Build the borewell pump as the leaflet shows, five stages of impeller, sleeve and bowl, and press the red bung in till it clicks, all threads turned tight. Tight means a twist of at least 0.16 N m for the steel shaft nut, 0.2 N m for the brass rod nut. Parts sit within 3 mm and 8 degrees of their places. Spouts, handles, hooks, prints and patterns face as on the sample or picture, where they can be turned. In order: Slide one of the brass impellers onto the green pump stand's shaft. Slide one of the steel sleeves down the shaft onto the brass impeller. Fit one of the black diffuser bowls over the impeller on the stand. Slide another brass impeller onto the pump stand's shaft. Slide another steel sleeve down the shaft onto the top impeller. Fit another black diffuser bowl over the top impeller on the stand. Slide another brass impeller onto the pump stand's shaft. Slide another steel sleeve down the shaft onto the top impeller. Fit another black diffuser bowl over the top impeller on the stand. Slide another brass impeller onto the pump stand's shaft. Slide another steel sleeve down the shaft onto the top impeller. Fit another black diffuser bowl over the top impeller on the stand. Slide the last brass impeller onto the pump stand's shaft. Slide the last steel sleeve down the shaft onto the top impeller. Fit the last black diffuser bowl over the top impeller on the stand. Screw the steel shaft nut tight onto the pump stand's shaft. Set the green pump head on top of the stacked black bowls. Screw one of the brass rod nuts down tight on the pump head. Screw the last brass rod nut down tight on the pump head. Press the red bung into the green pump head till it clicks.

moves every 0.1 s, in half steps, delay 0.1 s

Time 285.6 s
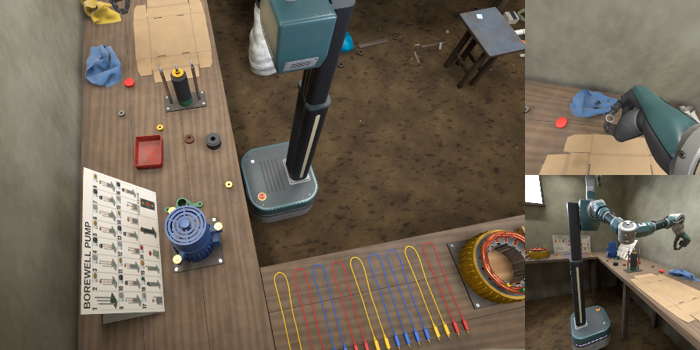C565 R375751542496594465401500511005t516532624i516560625m507545563r490543556l478542550e481726564

B504552498
B505560497
B505565496
B505567496
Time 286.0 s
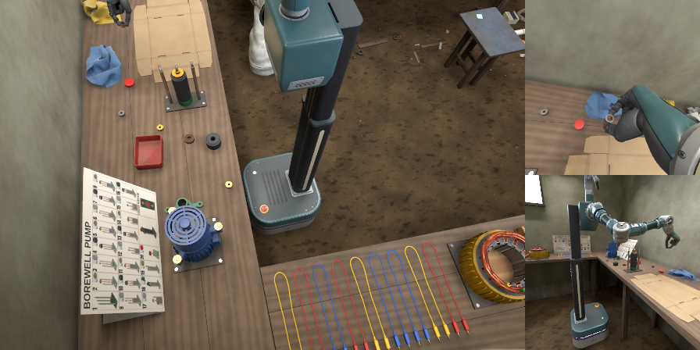C565 R379750520496594466401500511005t516532624i516560625m507545563r490543556l478542550e486726541

B505568497
B505566497
B505561497
Rt500514495 B504554497
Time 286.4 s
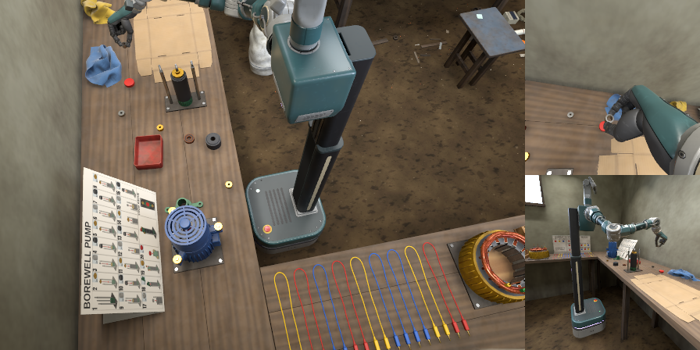C565 R384750494496594466401500512005t516532624i516560625m507545563r490543556l478542550e491726515

B504545497
B503535498
B502523499
B500511500
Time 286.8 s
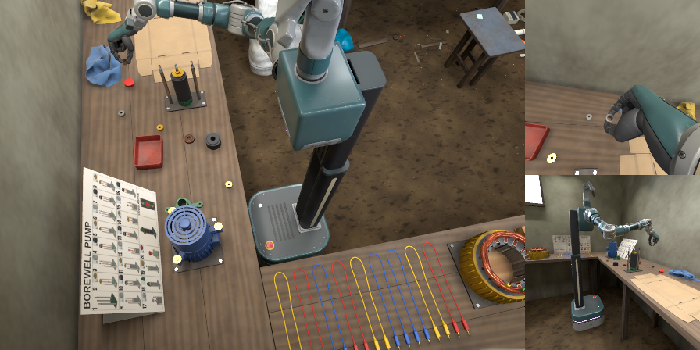C565 R387750477496594466401500513005t515533624i516560625m507545563r490543556l478542550e494726499

hold
hold
hold
hold
